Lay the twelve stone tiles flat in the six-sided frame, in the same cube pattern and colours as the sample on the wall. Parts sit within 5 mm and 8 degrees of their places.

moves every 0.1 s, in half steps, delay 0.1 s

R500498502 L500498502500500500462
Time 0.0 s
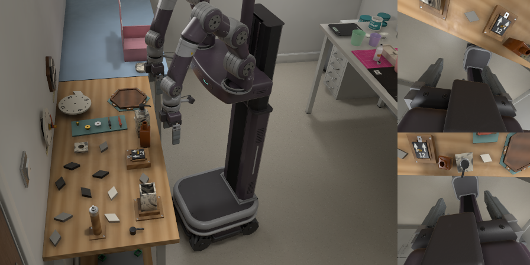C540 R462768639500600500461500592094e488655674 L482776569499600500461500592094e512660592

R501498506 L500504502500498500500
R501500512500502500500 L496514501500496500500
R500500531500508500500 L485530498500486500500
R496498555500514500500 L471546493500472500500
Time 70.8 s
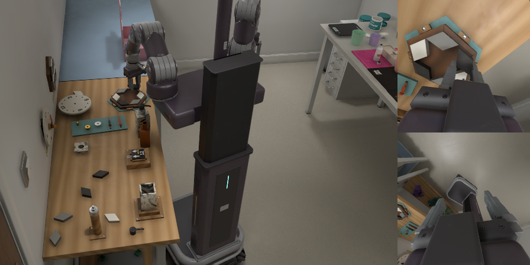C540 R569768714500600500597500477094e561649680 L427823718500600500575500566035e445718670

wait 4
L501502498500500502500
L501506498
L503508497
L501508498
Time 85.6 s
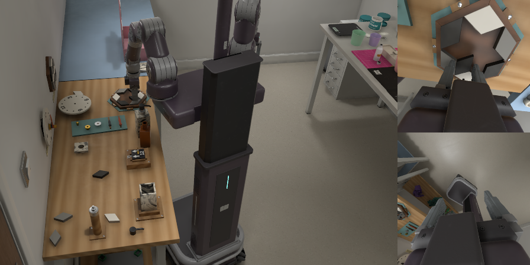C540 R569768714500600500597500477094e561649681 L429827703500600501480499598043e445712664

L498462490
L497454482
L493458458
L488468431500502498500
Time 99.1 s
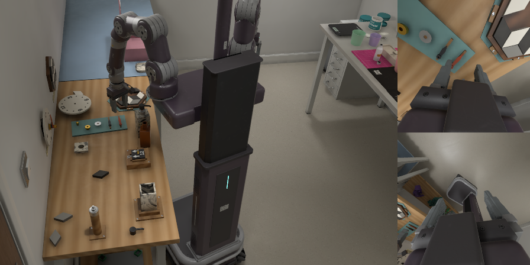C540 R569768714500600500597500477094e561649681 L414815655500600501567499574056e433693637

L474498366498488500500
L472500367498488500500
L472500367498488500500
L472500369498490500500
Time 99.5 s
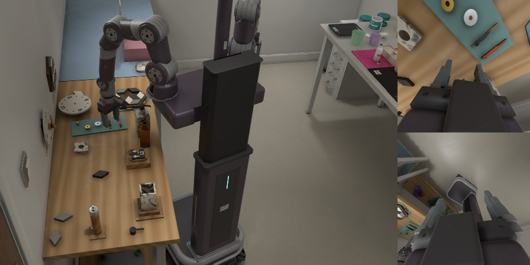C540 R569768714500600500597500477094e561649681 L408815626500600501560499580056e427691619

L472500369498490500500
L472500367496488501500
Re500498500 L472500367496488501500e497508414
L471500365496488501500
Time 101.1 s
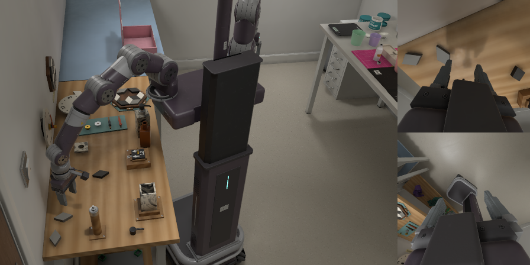C540 R569767714500600500597500477094e561649681 L384820516501600501531498595056e422719553

L487512439496494501500e494546469
Re499502496 L493510465496496501500e495526481
L496506485e498510490
hold
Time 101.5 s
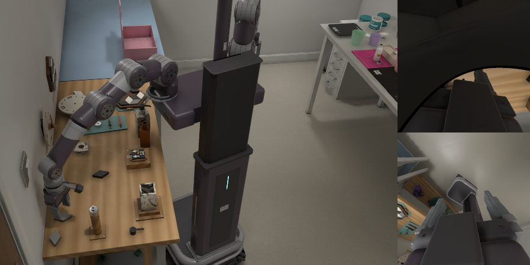C540 R569767714500600500597500477094e561649680 L382823506500600500528499596056e421726548

L500500502
hold
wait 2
L500498502
L501498504
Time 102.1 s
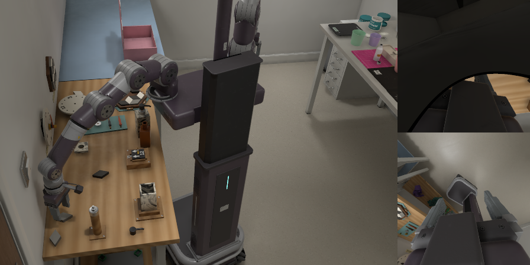C540 R569767714500600500597500477094e561649680 L382823506500600500528500596056e420726548

L501496506
hold
hold
hold
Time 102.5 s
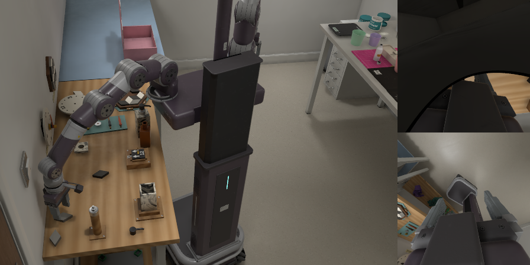C540 R569767714500600500597500477094e561649680 L382823507500600500528500596056e420725549

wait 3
L500508502
L499518502
L499526502
Re500500502 L499528504e495520497
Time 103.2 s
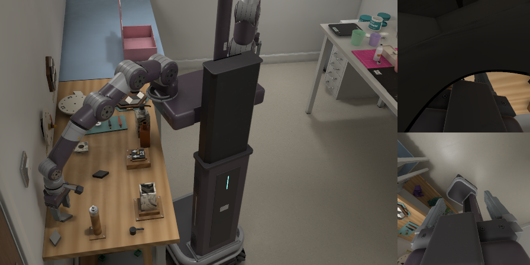C540 R569767714500600500597500477094e561649680 L382825507500600500528500596056e420728548

Re501500504 L501524504e497516495
L502516501
L502508501
L500502502
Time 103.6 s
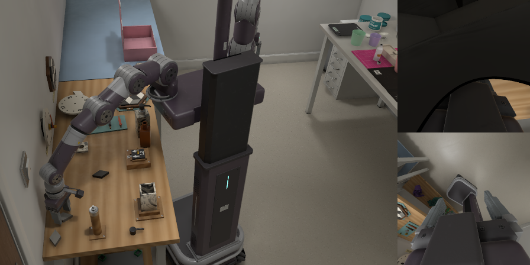C540 R569767714500600500597500477094e561649681 L382830507500600500528500596056e420732548

hold
hold
L502498501500498500471
hold
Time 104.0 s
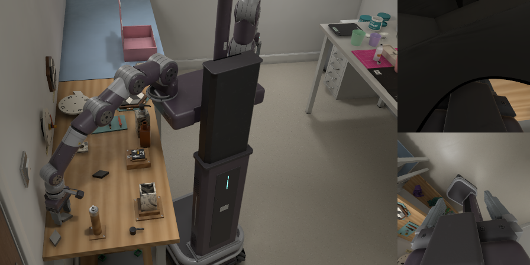C540 R569767714500600500597500477094e561649681 L381831507500600500528500596056e420733548

hold
hold
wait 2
L500486502
L501472504
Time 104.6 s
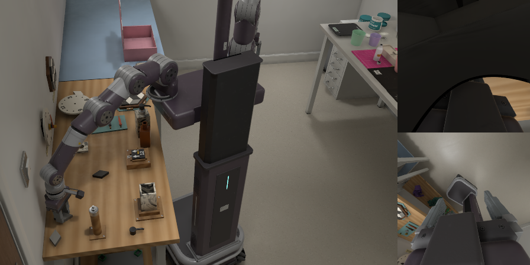C540 R569767714500600500597500477094e561649681 L382831507500600500527500596035e420733548

L502454510
L506440523500498500500
L509434549500496500500
L514436579502494500500
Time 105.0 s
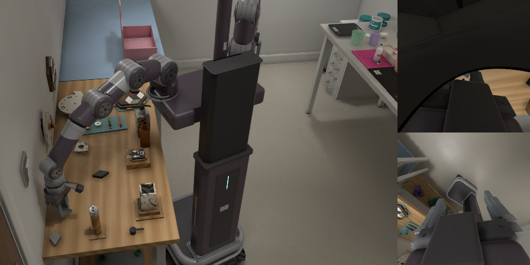C540 R569767714500600500597500477094e561649681 L382821511500600499526501597035e419716550

L517450607501494498500
L521466623501492498500
L521482631502492500500
L522492633502492500500
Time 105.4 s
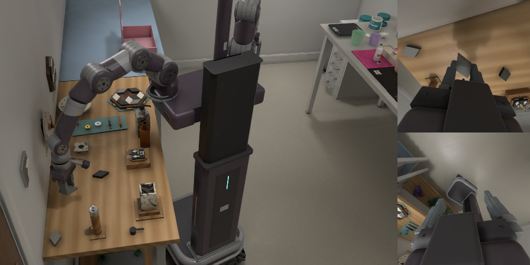C540 R569768714500600500597500477094e561649681 L386812533500600499521501598035e419698563

L524498634502490500500
L524498634502490500500
L525498636502492500500
L522500635502492500500
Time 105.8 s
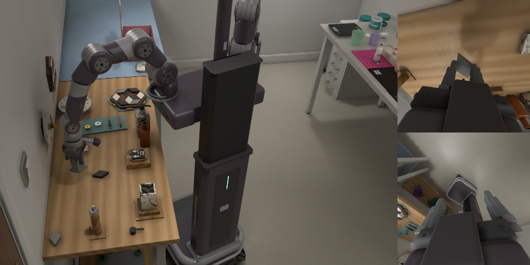C540 R569768714500600500597500477094e561649681 L390811562500600499514501599035e417691578

L522500635502490500500
L522498635502490500500
L524498634502492500500
L524500632504492499500
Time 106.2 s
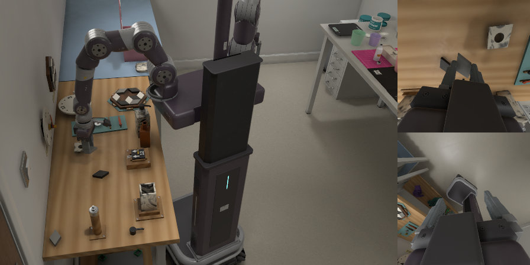C540 R569768714500600500597500477094e561649681 L395811590500600499507501600035e416687597

L524500632504490499500
L524500632502490500500
L522498633502492500500
L522498633502492500500
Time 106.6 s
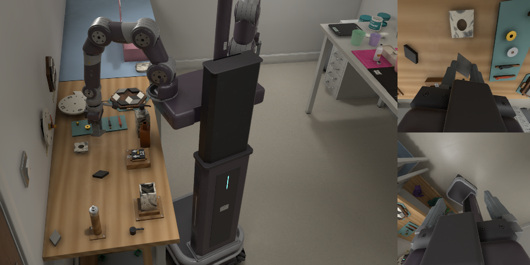C540 R569768714500600500597500477094e561649681 L399812615500600499501501600035e417687613

L522502633502490500500
L522506633502490500500
L524510634502492500500
L524512634502492500500
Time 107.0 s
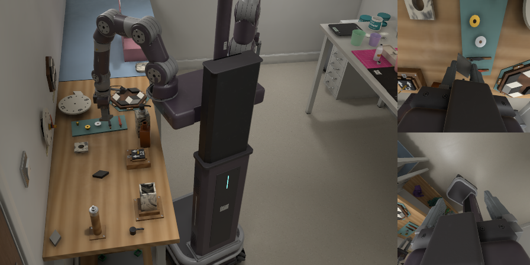C540 R569768714500600500597500477094e561649681 L404812643500600499494501600035e422688633

L522514633504490499500
L521516631504490499500
L523518630502492501500
L522518626502492501500
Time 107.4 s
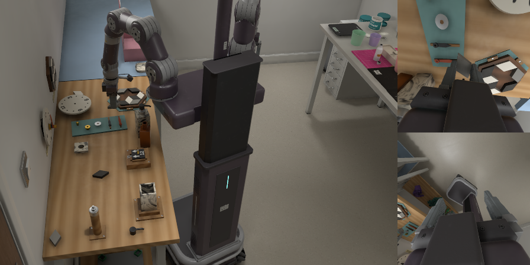C540 R569768714500600500597500477094e561649681 L409816675500600499487501599035e430697655

L519518613502492500500
L516516593502494500500
L512514561504496499500
L507512533
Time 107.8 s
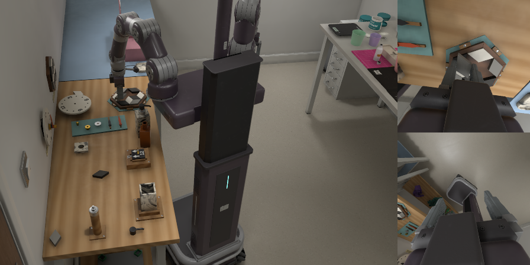C540 R569768714500600500597500477094e561649680 L413820697500600499482501598035e434706664

L502508514
L501504504
L500502500
hold
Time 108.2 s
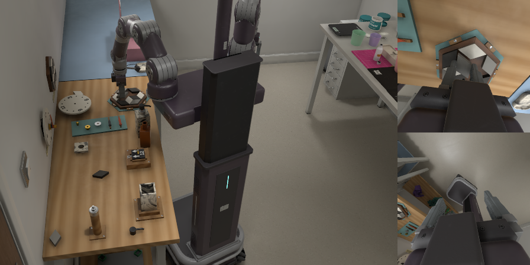C540 R569768714500600500597500477094e561649680 L413822700500600500482500598035e434708665

hold
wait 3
L501498496
L500500494
hold
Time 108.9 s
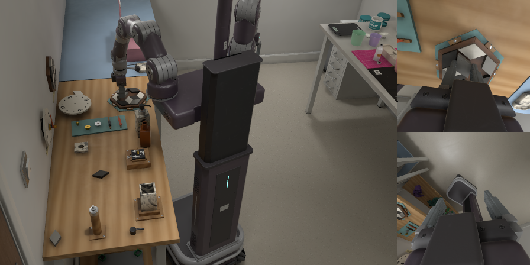C540 R569768714500600500597500477094e561649680 L413822700500600500482500598035e434708665

hold
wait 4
L501500498
L501504498500498502500
L500508498
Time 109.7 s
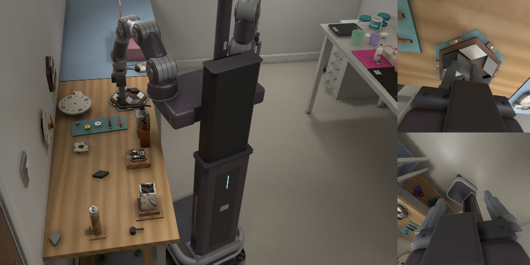C540 R569768714500600500597500477094e561649680 L413823700500600500481500598035e434708665

L500510498
L500510498
L500508498
L501508498
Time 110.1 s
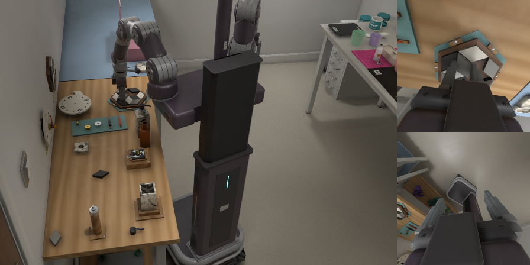C540 R569768714500600500597500477094e561649680 L413825700500600500481500598035e434711665

L501506496
L501504498
L501500498
L501498498500500500510
